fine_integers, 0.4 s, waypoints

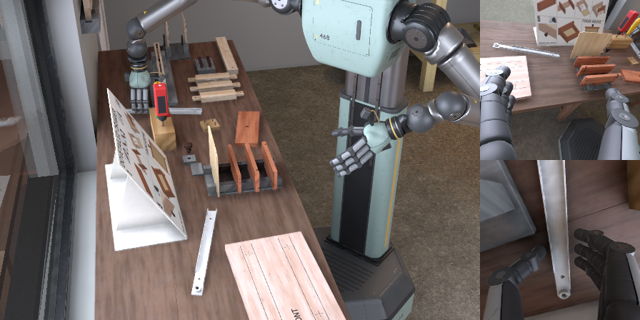R 295 -746 28, 3 3 -100, 81 58 4, 39, tips 0 -30 145, 23 28 147, 0 28 147, -23 28 147. L 419 184 251, 46 -75 -48, -81 -57 12, 126, tips 0 76 145, 23 -74 147, 0 -74 147, -23 -74 147. Base. Camera 1734 950 1204, -64 -54 -55, -64 77 -2
29508,-74566,2762,14355,27803,691,3946,0,-2953,14518,2303,2763,14674,0,2762,14674,-2303,2762,14674,41852,18416,25100,20786,-9955,11487,12610,0,7575,14485,2303,-7410,14652,0,-7410,14652,-2303,-7410,14652,0,0,0

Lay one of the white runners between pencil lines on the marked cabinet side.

29536,-74580,2019,14295,27846,708,3965,0,-2982,14532,2303,2834,14658,0,2834,14657,-2303,2834,14657,41895,18415,25036,20772,-9948,11502,12610,0,7575,14485,2303,-7410,14652,0,-7410,14652,-2303,-7410,14652,17,44,1
